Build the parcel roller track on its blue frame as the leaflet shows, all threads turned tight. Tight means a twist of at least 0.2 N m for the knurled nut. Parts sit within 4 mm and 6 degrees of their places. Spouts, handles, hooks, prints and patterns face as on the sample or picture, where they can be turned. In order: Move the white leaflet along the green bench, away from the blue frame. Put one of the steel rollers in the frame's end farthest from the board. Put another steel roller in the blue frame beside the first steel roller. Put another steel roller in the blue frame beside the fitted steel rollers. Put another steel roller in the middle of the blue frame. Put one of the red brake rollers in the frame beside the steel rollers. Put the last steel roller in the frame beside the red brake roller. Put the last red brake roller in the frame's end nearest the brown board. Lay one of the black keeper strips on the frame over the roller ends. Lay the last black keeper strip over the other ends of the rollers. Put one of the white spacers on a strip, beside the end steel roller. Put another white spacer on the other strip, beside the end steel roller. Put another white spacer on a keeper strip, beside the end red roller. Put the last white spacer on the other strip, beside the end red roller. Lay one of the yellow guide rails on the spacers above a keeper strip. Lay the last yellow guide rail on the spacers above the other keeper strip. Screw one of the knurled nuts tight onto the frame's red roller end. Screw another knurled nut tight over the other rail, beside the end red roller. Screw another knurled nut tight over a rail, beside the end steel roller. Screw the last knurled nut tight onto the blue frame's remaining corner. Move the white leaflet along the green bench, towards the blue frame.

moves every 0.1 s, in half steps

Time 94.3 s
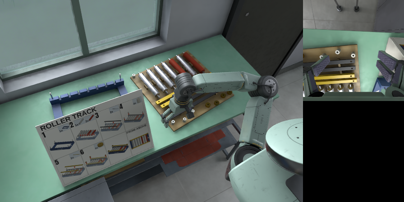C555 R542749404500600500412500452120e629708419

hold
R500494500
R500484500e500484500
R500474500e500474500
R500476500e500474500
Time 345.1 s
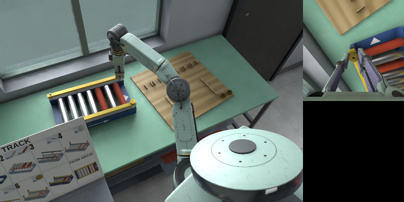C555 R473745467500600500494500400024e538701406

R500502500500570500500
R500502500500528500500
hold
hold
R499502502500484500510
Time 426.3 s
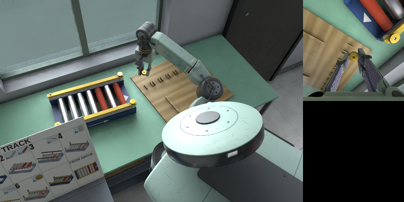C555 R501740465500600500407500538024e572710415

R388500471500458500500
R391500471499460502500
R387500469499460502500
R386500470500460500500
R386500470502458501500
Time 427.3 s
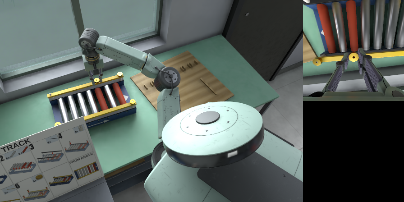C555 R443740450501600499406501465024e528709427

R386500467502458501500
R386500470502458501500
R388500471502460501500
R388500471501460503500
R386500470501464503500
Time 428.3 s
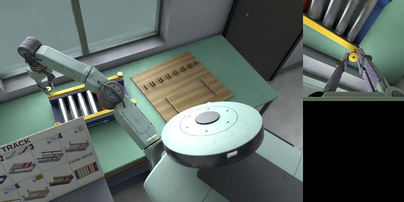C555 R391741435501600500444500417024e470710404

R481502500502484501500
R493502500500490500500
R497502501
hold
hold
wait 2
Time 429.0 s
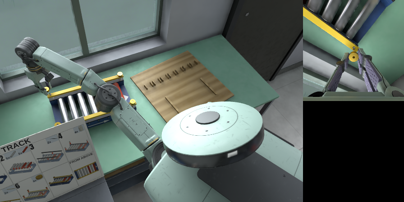C555 R389741435500600500449500414024e467711401

hold
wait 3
R503500499
hold
hold
hold
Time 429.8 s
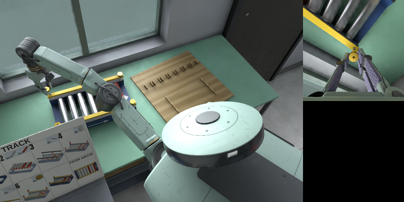C555 R390741435500600500449500414024e468710402

R506500494
R513502491
R518506490
R516508489
R510510492499508502500
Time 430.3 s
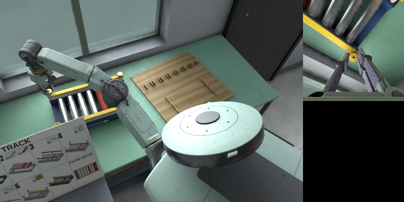C555 R392742433500600501449501414024e474711408

R504508498499516502500
R500506500498518499500
R500506500498518499500
R500510500500520500500
R503512499500520500500
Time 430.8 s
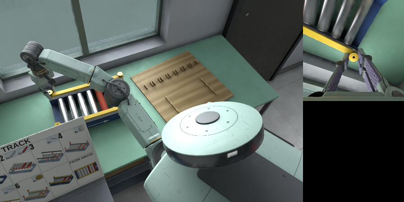C555 R393744433500600500437500423024e475712409

R500508500
hold
hold
R501504498500544500500
R501504498500588500500
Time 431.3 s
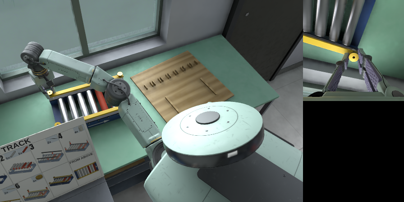C555 R393745433499600500420500441024e476712410

R501502498498608499500
R500502500498610499500
R500502500498612499500
R500502500501612498500
R500502500501612498500
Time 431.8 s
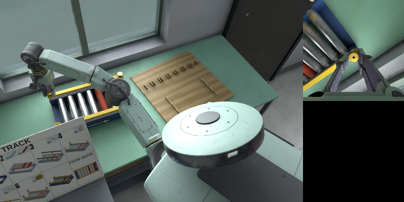C555 R393745433500600500403500524024e476711409

R500502500500610500500
R500502500498612499500
R500502500498610499500
R500502500500612500500
R502502501500612500500
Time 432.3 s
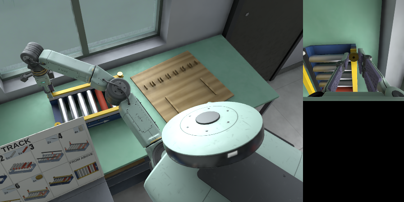C555 R393745433500600500465500594024e476710409

R502502501500612500500
R502502501498612499500
R502502501498610499500
R502502501498612499500
R502502501498610499500
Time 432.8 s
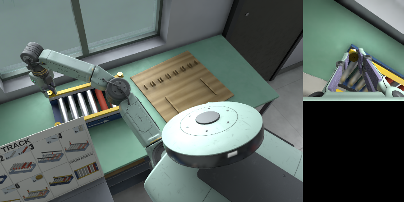C555 R393745432499600500557500582024e477709409

R502502501499612497500
R502502501499612497500
R503502502500612500500
R503502502500612500500
R503502502498612499500
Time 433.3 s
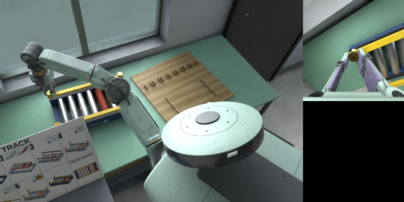C555 R392745433499600500600501497024e477708408

R503500499499610497500
R503500499499612497500
R503500499501612498500
R503500499500614500500
R503500499498610499500
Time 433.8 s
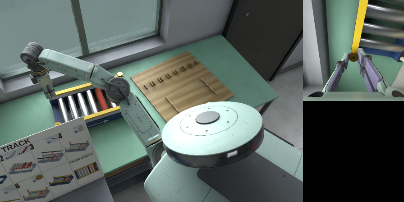C555 R392745433499600500545501411024e477706408

R503500499498604499500
R503500499498568499500
hold
hold
hold
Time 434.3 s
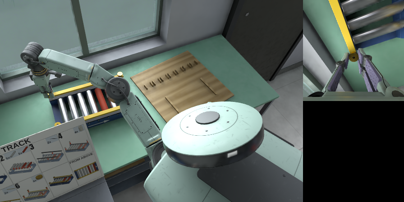C555 R393745433499600500507500400024e477705407

R503500499501484498510
R503500499501464498507
R501500498500430500500
R500500500500400500500
R500500500500384500500
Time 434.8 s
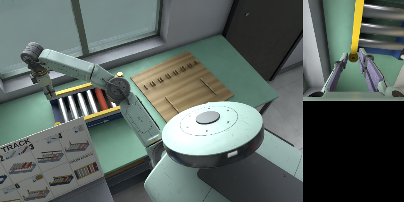C555 R393746433500600501557500418031e477706408

R500500500500382500500
R500500500500380500500
R500500500500382500500
R500500500500380500500
R500500500500380500500
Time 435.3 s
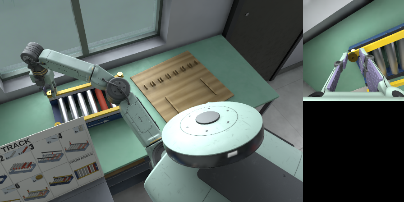C555 R393746433500600500600500508031e477708408

R500500500500380500500
R500500500500380500500
R500500500500380500500
R498500499500380500500
R500500500500382500500
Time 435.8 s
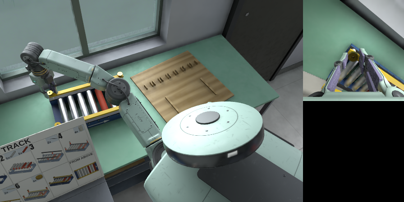C555 R393746433500600500543500590031e476709409

R500500500500382500500
R500500500499380502500
R500500500500384500500
R500500500500380500500
R498500499500382500500
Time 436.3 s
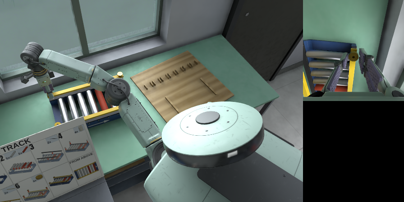C555 R393745433500600500452500588031e476711409

R500502500500380500500
R500500500500380500500
R500500500500380500500
R500500500500384500500
R500500500500382500500
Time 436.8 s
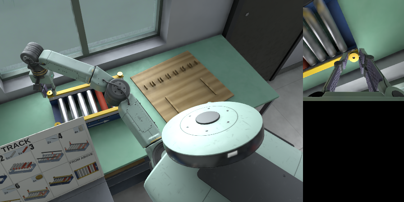C555 R393746433500600500400500492031e476712409

R500500500500382500500
R500500500500382500500
R500500500500386500483
R500500500500412500500
R500502500500450500500
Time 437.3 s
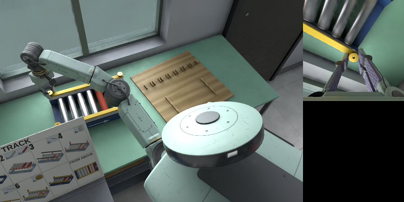C555 R393745433500600500441500419025e475712410

R500502500500518500500
R500502500500578500500
R500502500500610500500
R500502500500616500500
R500502500500616500500
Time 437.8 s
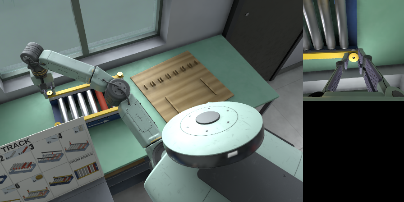C555 R393745433500600500403500474024e476712409

R500502500500616500500
R500502500500618500500
R502502501500618500500
R502502501500618500500
R502502501500616500500
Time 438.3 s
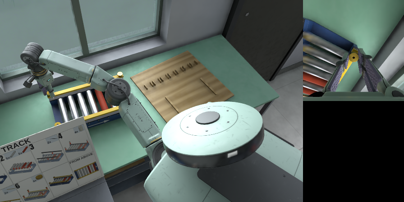C555 R393746433500600500428500569024e476711409

R502502501500616500500
R502502501498616499500
R502502501498616499500
R502502501498618499500
R502502501500614500500
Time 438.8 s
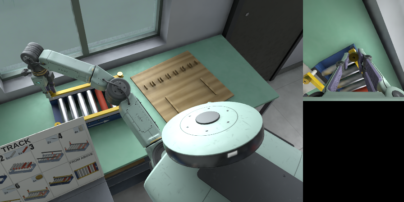C555 R393746433500600500521500598024e476710409

R502502501501616498500
R502500501499616497500
R502500501498614499500
R502500501500618500500
R502500501500618500500
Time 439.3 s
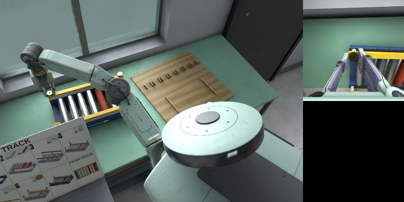C555 R392746433500600500595500533024e477709409

R502500501500614500500
R502500501500614500500
R503500499498618499500
R503500499498618499500
R503500499498618499500
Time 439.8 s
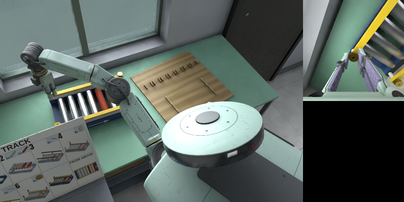C555 R392746433500600500578501437024e477707408

R503500499498614499500
R503500499498614499500
R503500499498608499500
R503500499498572499500
hold
